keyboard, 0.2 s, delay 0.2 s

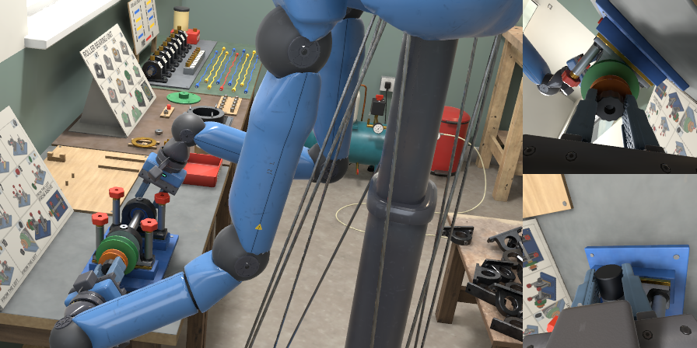R -205 756 1440, -42 91 3, 90 42 -7, 31. L -230 758 1164, 8 0 100, -85 52 7, 33. Base. Camera 832, 4 41 91, 100 -9 0

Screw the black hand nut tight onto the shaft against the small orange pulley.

R> x31 L> d1 i2 j25 x5
